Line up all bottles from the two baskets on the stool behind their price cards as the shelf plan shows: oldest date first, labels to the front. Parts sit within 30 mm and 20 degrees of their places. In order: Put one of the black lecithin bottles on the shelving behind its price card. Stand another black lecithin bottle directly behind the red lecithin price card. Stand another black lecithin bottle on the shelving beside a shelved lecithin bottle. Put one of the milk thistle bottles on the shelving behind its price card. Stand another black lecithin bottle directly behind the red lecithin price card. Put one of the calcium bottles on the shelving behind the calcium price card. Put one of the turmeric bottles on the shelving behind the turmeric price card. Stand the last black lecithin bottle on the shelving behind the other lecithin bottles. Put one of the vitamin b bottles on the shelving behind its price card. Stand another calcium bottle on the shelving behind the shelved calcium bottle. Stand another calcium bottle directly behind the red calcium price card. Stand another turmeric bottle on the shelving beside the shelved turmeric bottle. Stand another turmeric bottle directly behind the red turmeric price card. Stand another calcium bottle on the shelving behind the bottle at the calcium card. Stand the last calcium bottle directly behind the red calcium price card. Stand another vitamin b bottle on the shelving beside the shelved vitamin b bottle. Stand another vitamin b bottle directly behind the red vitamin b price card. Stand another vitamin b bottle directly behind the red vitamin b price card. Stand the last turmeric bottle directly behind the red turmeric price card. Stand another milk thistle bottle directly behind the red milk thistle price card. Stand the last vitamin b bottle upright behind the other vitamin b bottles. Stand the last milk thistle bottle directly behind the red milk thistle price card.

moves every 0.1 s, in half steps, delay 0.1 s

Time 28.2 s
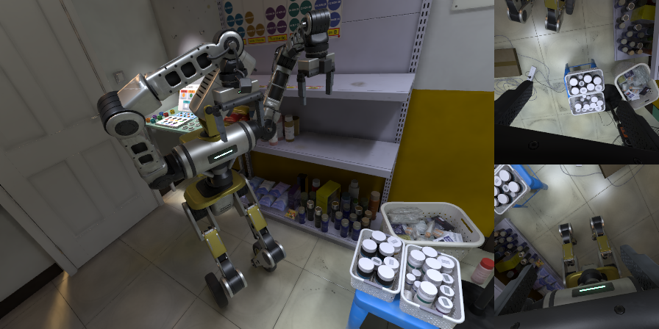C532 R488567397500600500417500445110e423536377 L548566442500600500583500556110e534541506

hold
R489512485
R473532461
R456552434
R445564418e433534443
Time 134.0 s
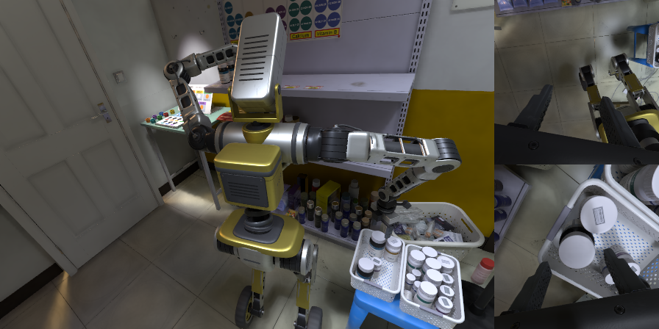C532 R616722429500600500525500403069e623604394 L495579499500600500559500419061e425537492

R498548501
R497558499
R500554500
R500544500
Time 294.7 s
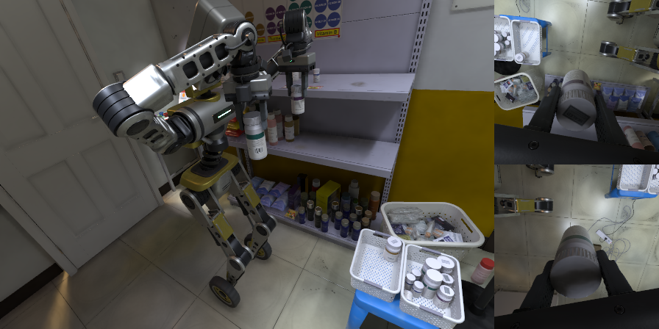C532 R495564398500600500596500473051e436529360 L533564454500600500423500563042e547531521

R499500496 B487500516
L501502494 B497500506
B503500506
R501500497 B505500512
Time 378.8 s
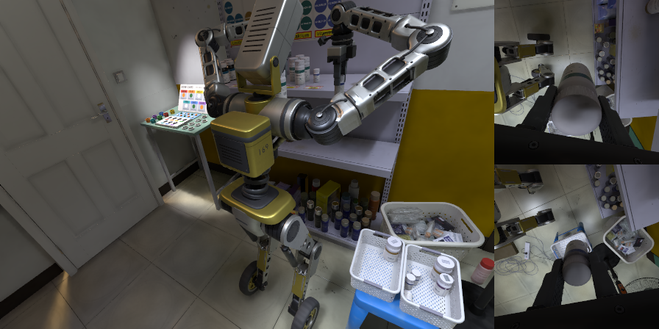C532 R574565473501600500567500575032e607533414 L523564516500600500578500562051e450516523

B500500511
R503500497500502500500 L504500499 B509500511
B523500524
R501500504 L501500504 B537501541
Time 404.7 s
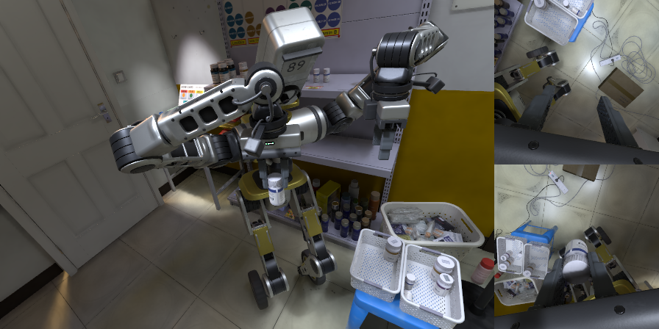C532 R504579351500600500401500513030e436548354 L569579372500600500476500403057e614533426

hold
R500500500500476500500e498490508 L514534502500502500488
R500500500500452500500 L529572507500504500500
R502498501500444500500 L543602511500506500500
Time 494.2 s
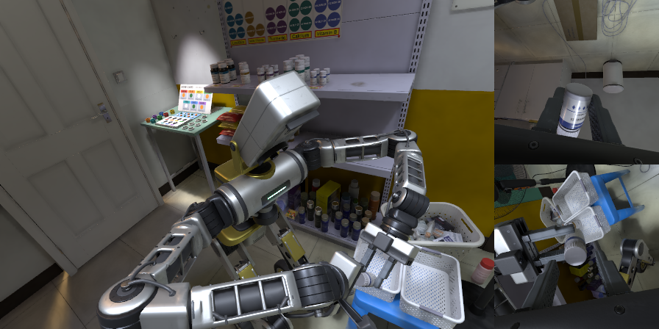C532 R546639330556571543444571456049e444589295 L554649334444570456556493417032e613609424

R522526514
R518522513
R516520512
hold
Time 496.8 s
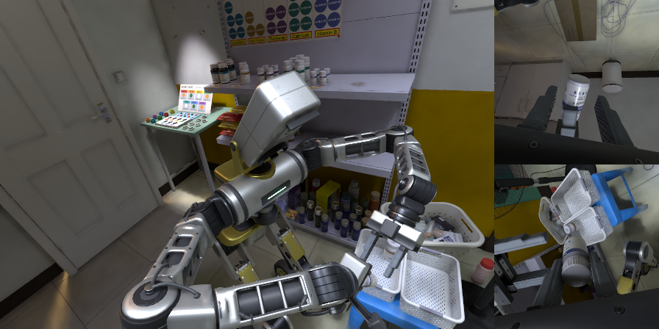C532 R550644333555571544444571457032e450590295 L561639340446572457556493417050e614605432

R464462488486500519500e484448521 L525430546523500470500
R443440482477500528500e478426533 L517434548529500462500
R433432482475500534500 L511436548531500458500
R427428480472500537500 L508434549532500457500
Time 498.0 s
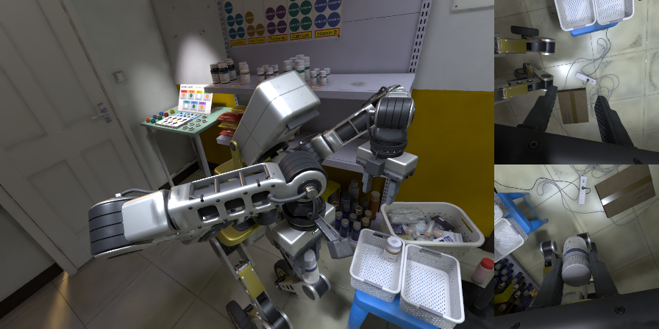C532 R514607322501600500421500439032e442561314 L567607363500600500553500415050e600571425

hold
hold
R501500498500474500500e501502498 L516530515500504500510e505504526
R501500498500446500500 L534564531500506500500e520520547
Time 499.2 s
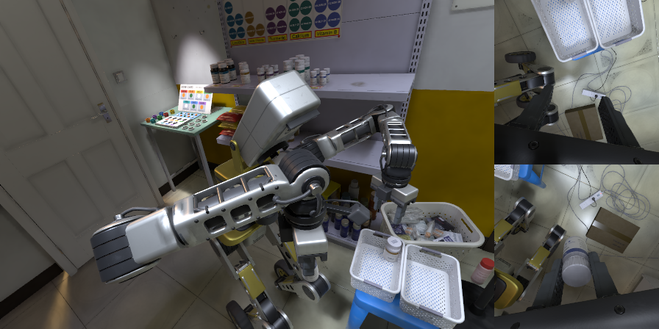C532 R514607321500600500513500401032e444567307 L591652385500600500538500408060e609600455

R502500501500434500500 L559604552500512500500
R500500500500436500500e506514489 L559604552501512498500
R500500500500436500500 L556604552501510498500
R500500500499434502500 L556604552500510500500
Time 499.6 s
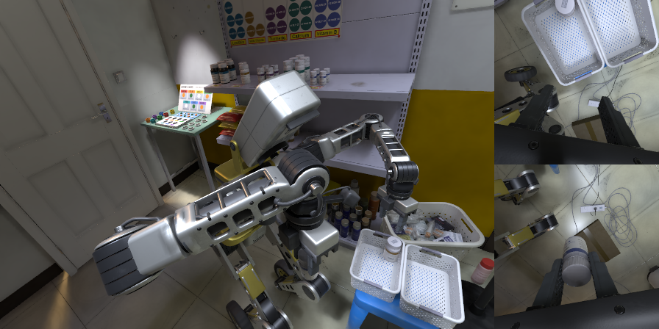C532 R514607321500600500558500418032e446571305 L603675397500600500530500405060e606611468

R500500500499434502500e507512490 L559604552498510499500
R500500500500436500500 L559604552500512497500
R500500500500436500500 L557604550501512498500
R500500500500434500500e506512492 L557604550500510500500
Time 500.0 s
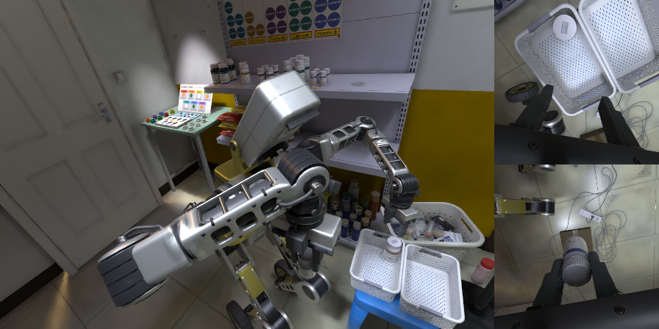C532 R514607321500600500589500455032e448574303 L615698408500600501522501402060e602616474

R500500500500434500500 L557604550498510499500
R499500502500440500500 L557600550498510499500
R500500500500462500500 L550590543501510498500e512514474
L542572534501508498500e511520476
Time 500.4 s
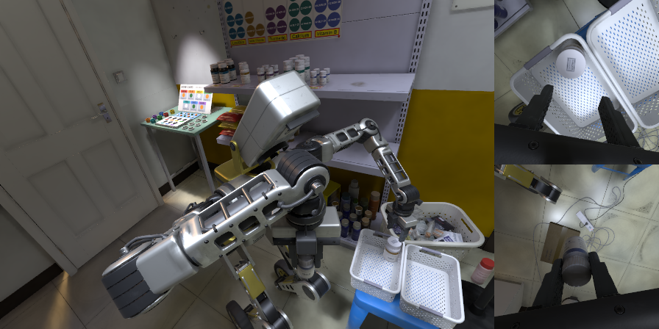C532 R514607321500600500600500494032e449576301 L627719419500600501514501401060e605618470

Re499496502 L523540520
L508512506498502499500
hold
hold
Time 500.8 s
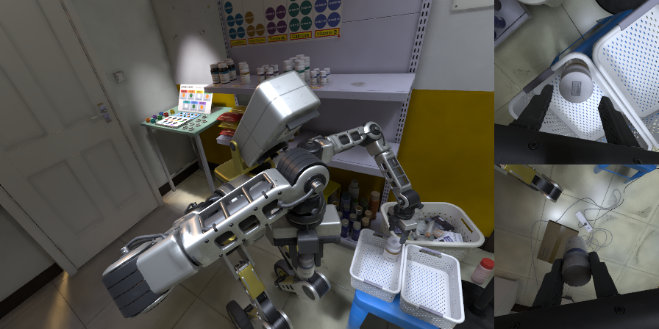C532 R514607322500600500600500495032e449576301 L630724422500600500512500401060e606619468

L496526499
L491552498
L491556498
L496542499e506520479
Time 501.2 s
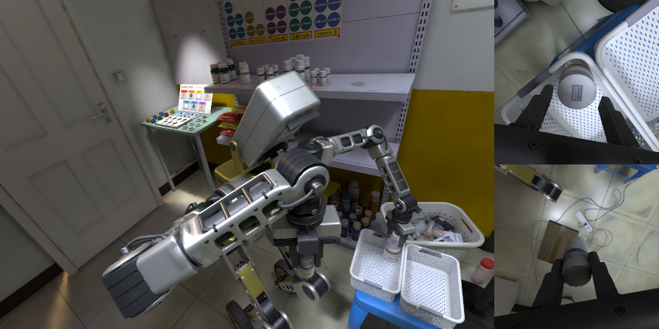C532 R514607321500600500600500494032e449576301 L628733422500600500512500401060e608622462

L500534500e501520488
L500532500e500522490
L501530498e503520482
L500528500
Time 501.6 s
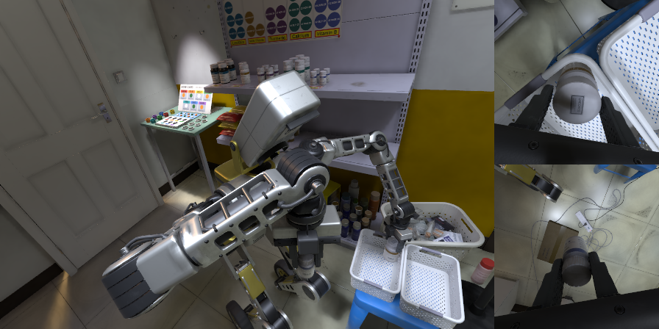C532 R514607322500600500600500494032e449576301 L628740422500600500512500401060e608626459

L500518500
hold
hold
hold
L500500500499500502460
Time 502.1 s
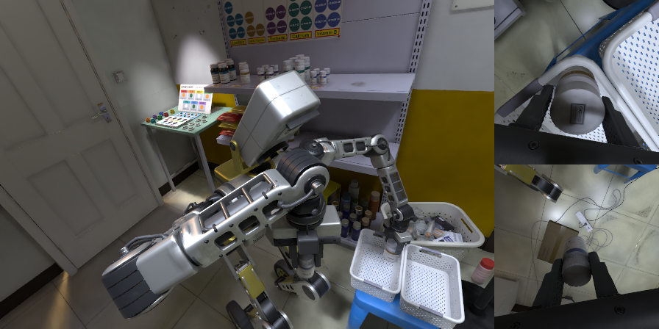C532 R514607322500600500600500494032e449576301 L628742422500600500512500401060e609628458

L500500500499500502460
L500500500500500500460
L500500500500500500490
L500486500500500500490
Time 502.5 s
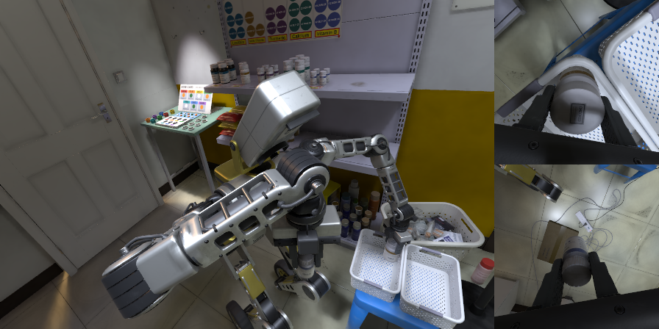C532 R514607321500600500600500494032e449576301 L628742422500600500512500401056e609628458

L500460500500500500490
L501428498
L500400500
L498384499
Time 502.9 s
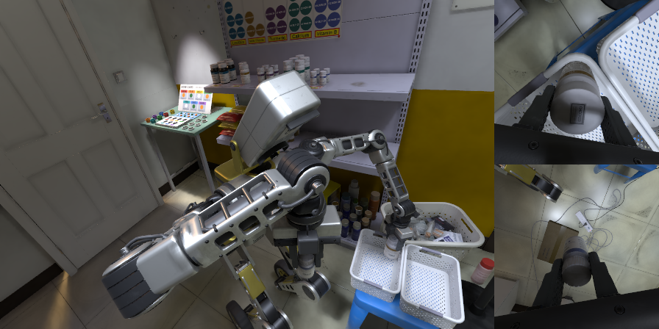C532 R514607321500600500600500494032e449576301 L628731422500600500512500401056e606621467

L494376495
L485376486
L474380475
L462386467
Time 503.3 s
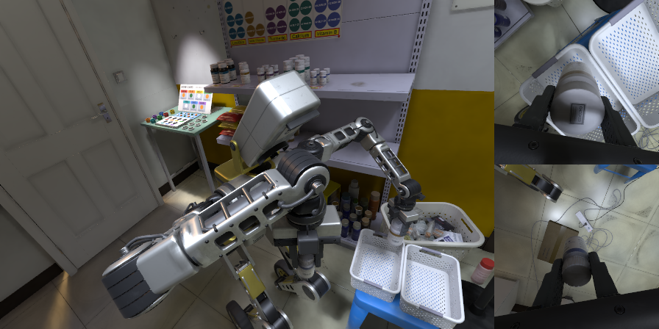C532 R514607322500600500600500494032e449576301 L627708420500600500512500401056e600617477

L454390458
L449392452
L444396448
L439402444
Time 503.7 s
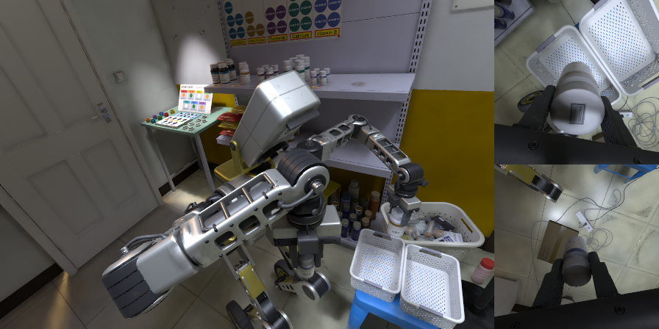C532 R514607322500600500600500494032e449576301 L617681410500600500512500401056e599615479

L438404443
L436406442
L434406441e534478435
L436406439e534466421
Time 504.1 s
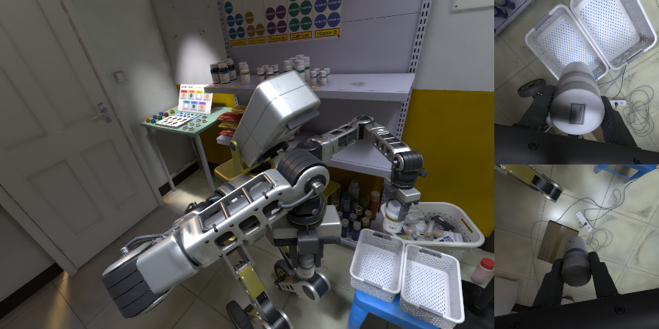C532 R514607322500600500600500494032e449576301 L605663400500600500512500401056e604613472

L437406440e531458416
L436408442
L436408442
L437408440
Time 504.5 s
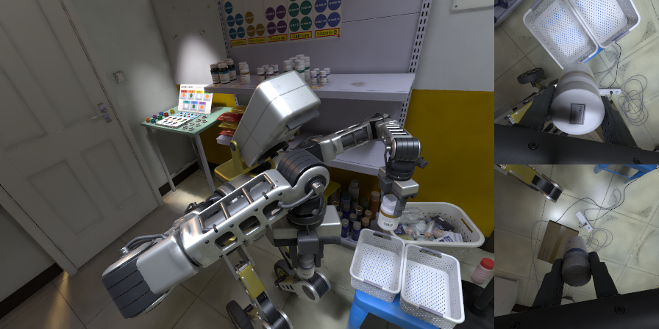C532 R514607322500600500600500494032e449576301 L590641385500600500512500401056e612602449

L437406440
L434406441e482420414
L434408441e467406428
L441412446e459410442
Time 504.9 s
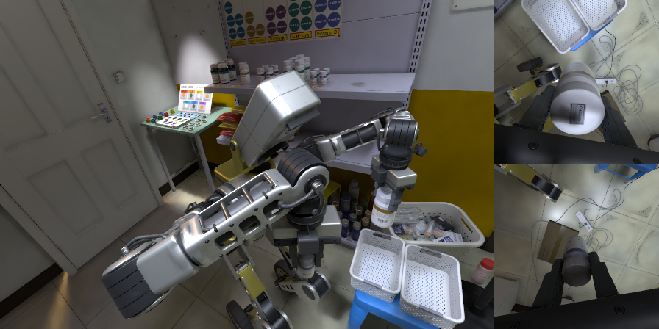C532 R514607321500600500600500494032e449576301 L577620372500600500512500401056e608586430

L448422453e456422452
R500500500 L462446467e462440471
L482476484
L498494496
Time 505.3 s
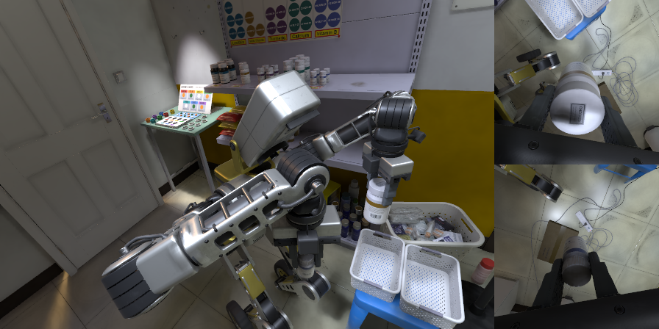C532 R514607321500600500600500494032e449576301 L567606363500600500512500401056e601573423

hold
hold
R500498500 L500498500
R500488500e500488500 L500490500e500488503
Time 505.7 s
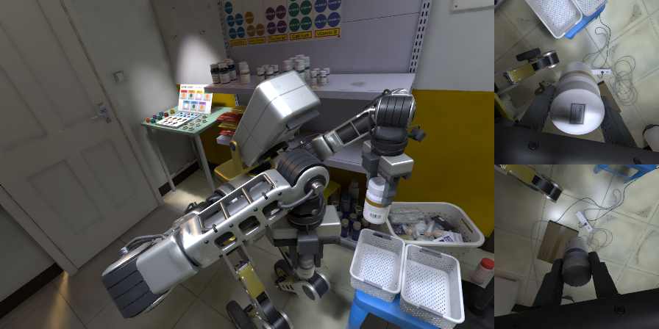C532 R514607321500600500600500494032e449576301 L567606363500600500512500401056e601573423

R500476500e500476500 L500476500e500476503
R500464500e500464500 L500464500e500464500
R500456500e502458501 L500454500e500458500
R500446500e503452502 L500446500e498454499
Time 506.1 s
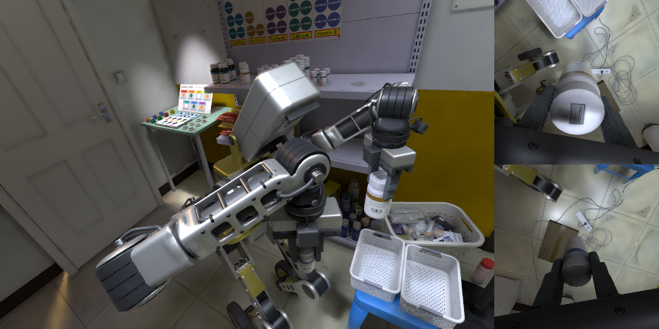C532 R514599321500600500600500494032e449569301 L567599363500600500512500401056e601566423

R500450500e502454501 L499450502e498456499
R500458500e500458500 L500456500e500458500
R500460500e500460500 L500460500e500458500
R500458500e500458500 L500458500e499458502
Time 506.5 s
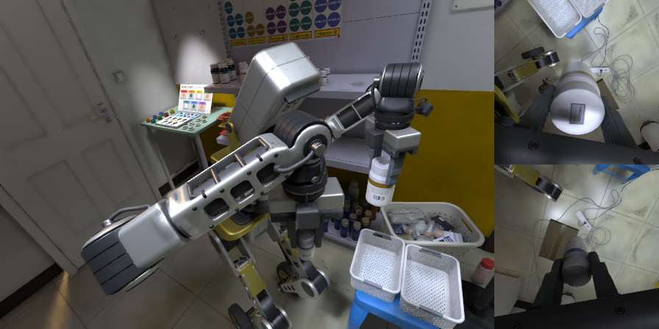C532 R514589321500600500600500494032e449559302 L567589363500600500512500401056e601557423

R500458500e500458500 L500458500e499458502
R500460500e500460500 L500460500e502460501
R500460500e500460500 L500460500e502460501
R499460502e500460500 L500460500e502460501
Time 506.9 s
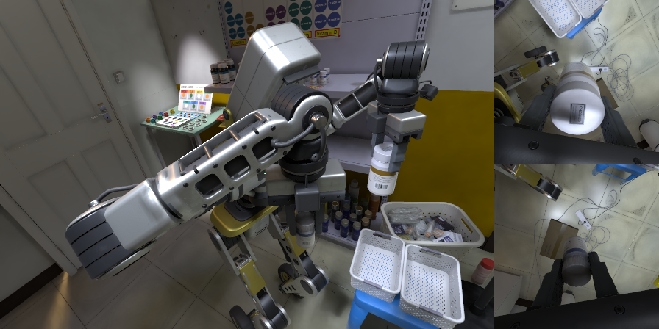C532 R514582321500600500600500494032e449553302 L567581363500600500512500401056e601550423

R499458502e500458500 L500456500e500458500
R500458500e500458500 L500456500e500458500
R500458500e500458500 L500458500e500458500
R500460500e500458500 L500460500e500458500
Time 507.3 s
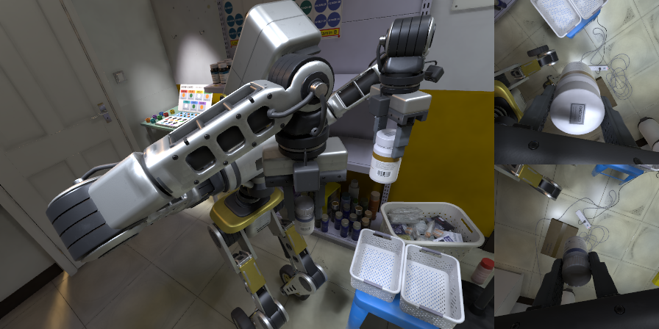C532 R514571321500600500600500494032e449542302 L567571363500600500512500401056e601539423

R500460500e500458500 L500460500e502458501
R500468500e500460497 L500466500e503462502
R500478500e500472497 L500478500e503472502
Re498488499
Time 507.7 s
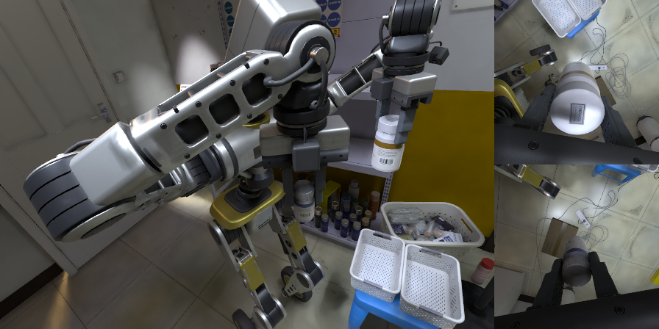C532 R514565322500600500600500494032e449534301 L567564363500600500512500401056e601531423

hold
hold
hold
hold
B499500501
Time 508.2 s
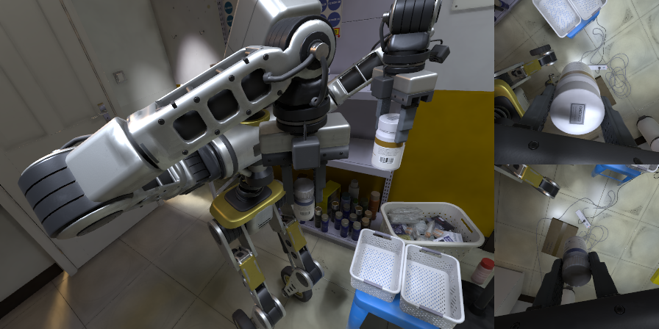C532 R514564321500600500600500494032e449533301 L567564363500600500512500401056e601531423

B495500506
B488500516
B480499527
B471499538
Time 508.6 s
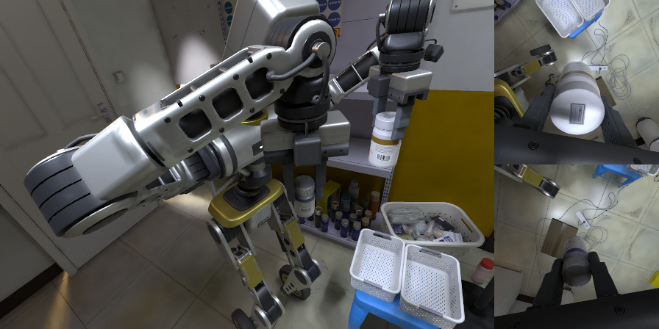C532 R515565325500600500600500498032e450533302 L567564368500600500515500401056e599531427

R500498503 L499498504 B463499548
B457498558
B452497565
R500500500500498500500 B447496571
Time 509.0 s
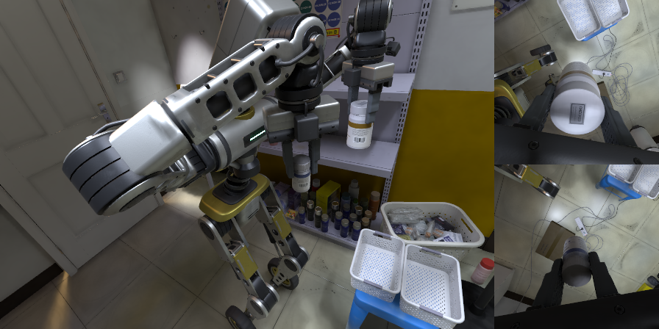C532 R517564342500600500599500513032e455533309 L561564393500600500530500405056e586531454

B444496575
B442496579
B441496580
L500498500500498500500 B442496579
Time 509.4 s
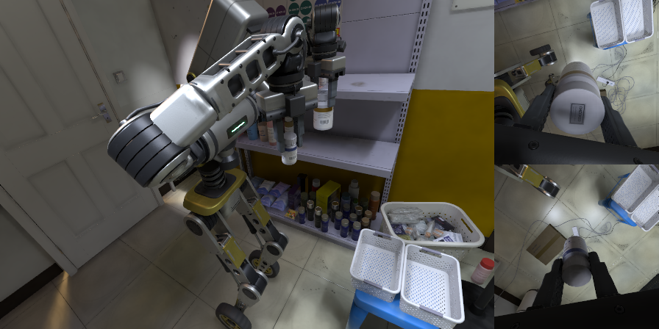C532 R514564368500600500593500536032e462533321 L546564428500600500551500414056e557531491

B443496576
B446496573
B450496567
B456497560
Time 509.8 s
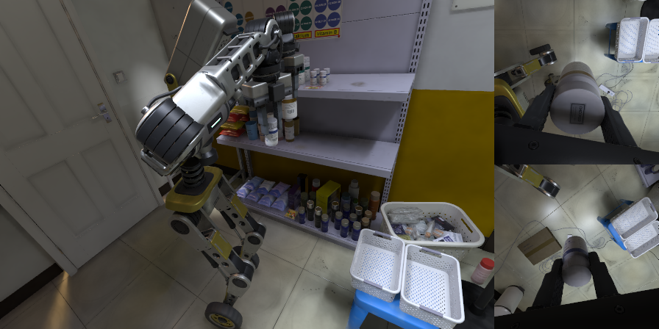C532 R504564394500600500582500558032e466533338 L520564460500600499571500430056e510531528

B462498551
R500500498 B470499542
L502500498 B477499531
R502500498 B485500520
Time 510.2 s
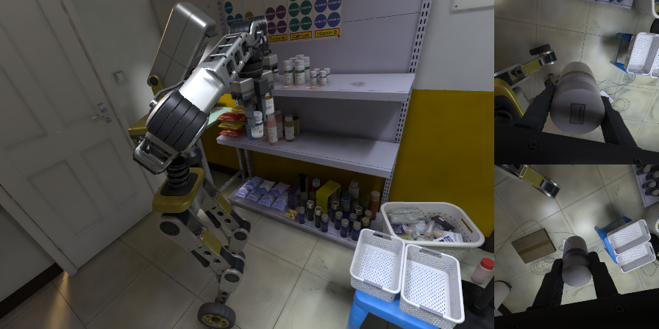C532 R497564407500600500573500568032e466533346 L504564474500600499580500439056e485531540

B494500509
R502500498500502500500 L502500498500502500500 B501500506
L504500498 B506500510
B510501519
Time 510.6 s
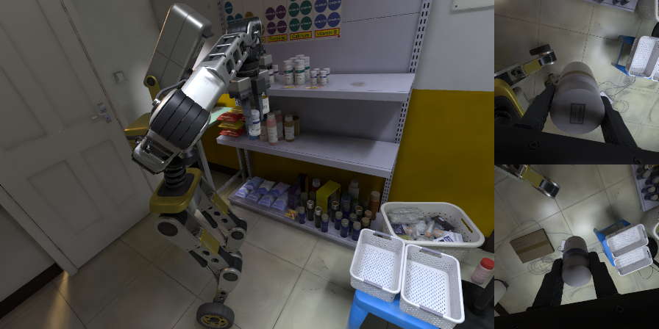C532 R497564408500600500572500569032e466533347 L503564476500600500580500441056e482531541

R500500502 B515501527
B519501536
L502500502 B522501543
B526501550
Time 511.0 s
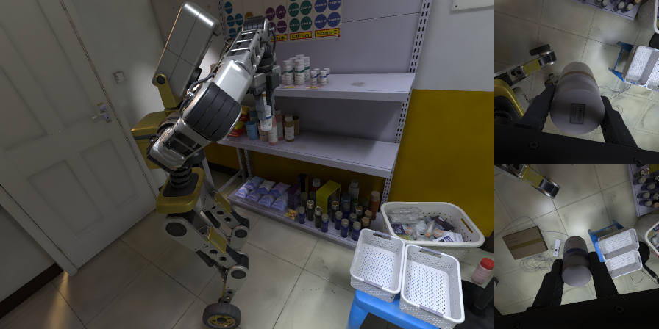C532 R509564417500600500565500576032e486533353 L508564485500600500586500449056e480531548

B530501557
R502500502 B533502563
B535502568
R500500502500498500500 B538502572
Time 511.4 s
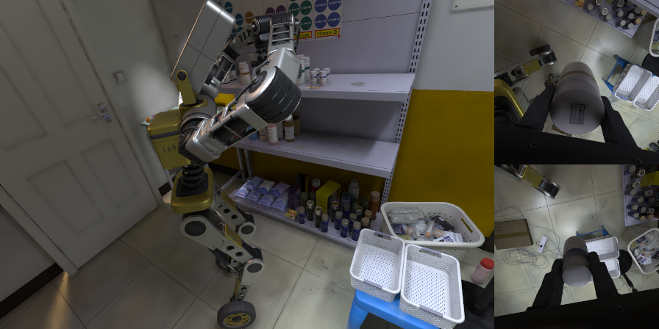C532 R527564435500600500550500587032e516533368 L514564501500600500594500466056e475531558

L498498502500498500500 B540503576
B542503580
L499500502 B543503582
B544503583
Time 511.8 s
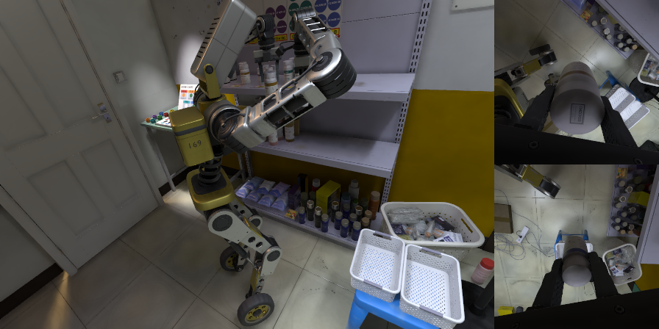C532 R545564462500600500527500596032e551534394 L516564523500600500600500490056e465531570

B544504584
B544504584
B543503582
B542503580
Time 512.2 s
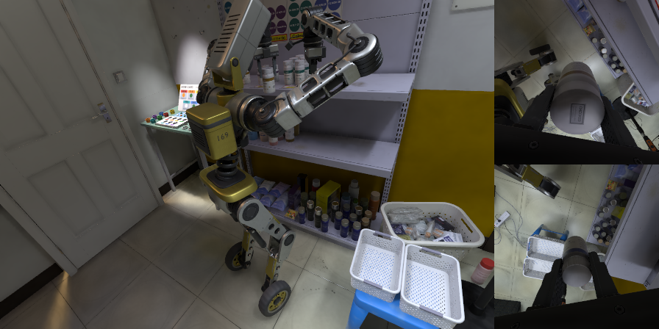C532 R556564491500600500505500600032e573534421 L514564544500600500599500512056e456531577

B541503578
B539503574
B537502569
B534502564
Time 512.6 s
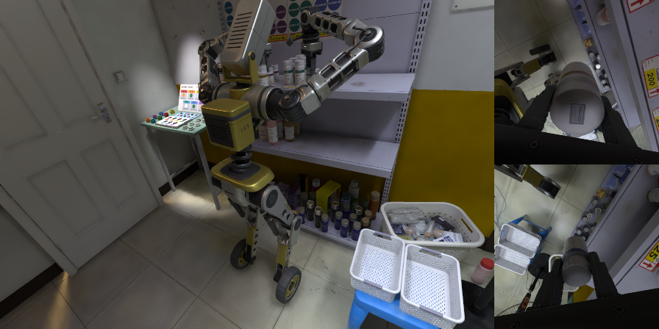C532 R561565522500600500483500598032e593534458 L508564565501600500594500534056e443531584

B531502559
B527501553
B523501545
B520501538
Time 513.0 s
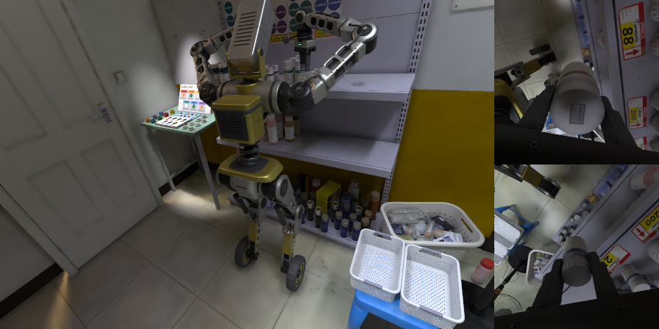C532 R559565546500600500466500594032e602534490 L500564579501600500587500550056e432531587

B516501530
B512500522
R501498497 L502498499 B507500514
R503498496500502500500 L504498498500502500500
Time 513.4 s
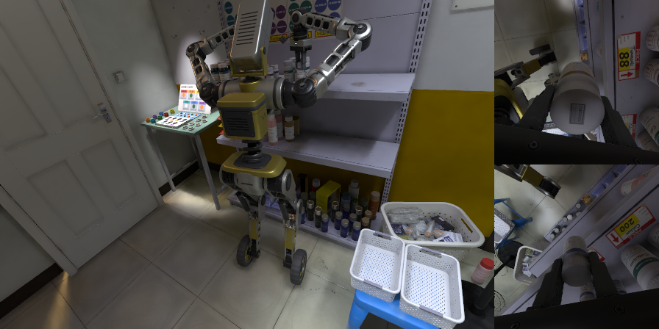C532 R557564557500600500458500591032e605534509 L495564585501600500582500557056e426531587

R501500497
R499500498
hold
hold
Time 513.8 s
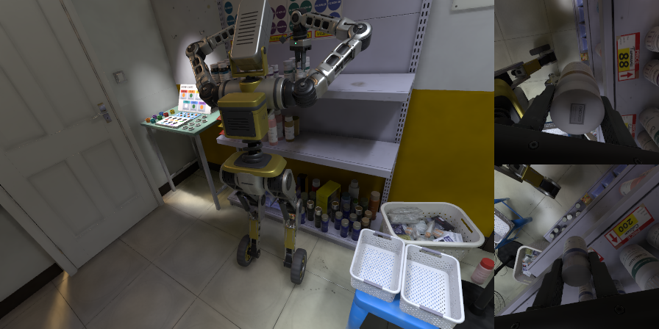C532 R557564557500600500459500591032e605534509 L495564585501600500583500556056e426531587

L493470519503500501500e498480486
L485438538504502500500e493460468
L476416556511502499500e489448454
L469410570516502497500e490450452
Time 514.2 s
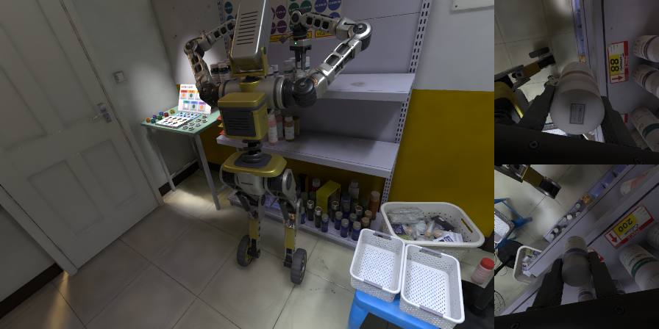C532 R557564557500600500459500591032e605534509 L492553592501600503583498556056e425524582

L461420585522502496500e488464461
L456438594527504496500e486486480
L454462604525504497500e486504498
L454480613519502498500
